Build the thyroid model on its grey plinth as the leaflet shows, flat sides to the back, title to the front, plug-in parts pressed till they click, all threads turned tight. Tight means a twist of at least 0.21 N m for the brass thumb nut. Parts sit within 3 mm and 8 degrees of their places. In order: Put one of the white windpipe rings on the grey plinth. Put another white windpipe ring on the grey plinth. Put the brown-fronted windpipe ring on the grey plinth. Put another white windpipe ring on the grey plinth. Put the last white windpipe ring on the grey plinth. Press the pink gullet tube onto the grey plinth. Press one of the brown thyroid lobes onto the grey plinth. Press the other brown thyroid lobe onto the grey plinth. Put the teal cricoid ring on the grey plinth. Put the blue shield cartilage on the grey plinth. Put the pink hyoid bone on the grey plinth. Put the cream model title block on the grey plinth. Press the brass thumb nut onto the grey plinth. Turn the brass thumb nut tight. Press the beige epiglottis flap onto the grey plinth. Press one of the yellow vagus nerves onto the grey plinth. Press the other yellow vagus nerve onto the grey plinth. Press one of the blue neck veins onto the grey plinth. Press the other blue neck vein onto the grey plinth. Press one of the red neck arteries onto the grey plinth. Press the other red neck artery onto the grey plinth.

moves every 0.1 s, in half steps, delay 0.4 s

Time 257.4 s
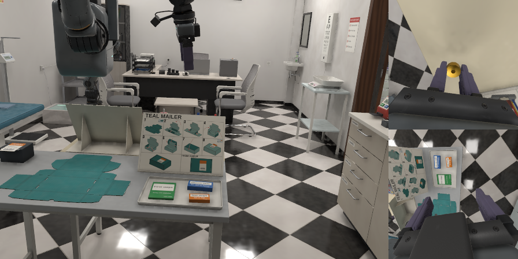C516 R496525530510597520513519403094e420455481 L346652779499600501590501456029e380523752

L579468496500434500500
L576470496500434500500
L573472496500434500500
L573472496500434500500e486474495
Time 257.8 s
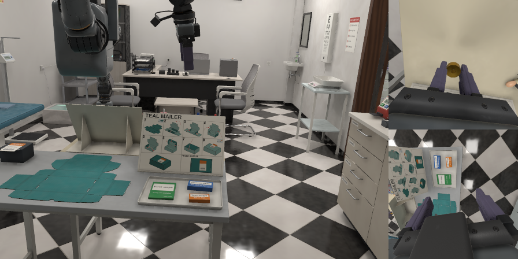C516 R496525530510597520513519403094e420455481 L365644777499600500600501505029e382505754

L573472496500434500500
L572472495500434500500
L571472496500434500500
L573474496500434500500
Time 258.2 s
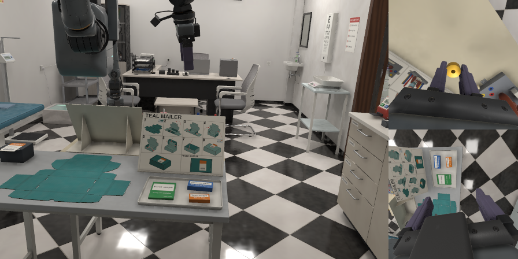C516 R496525530510597520513519403094e420455481 L382637776499600500584500554029e382496753

L573472496500434500500
L573472496500434500500
L576472496500434500500
L579472493500434500500
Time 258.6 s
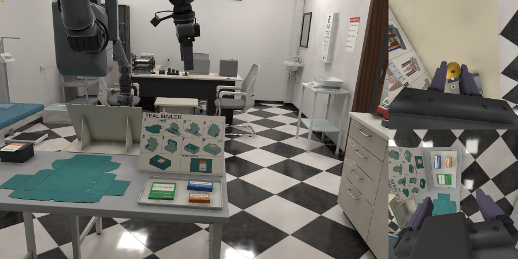C516 R496525530510597520513519403094e420455481 L398631775499600500547500588029e379492752

L581472495500434500500
L583472495500434500500
L589468495500434500500
L593468493500434500500
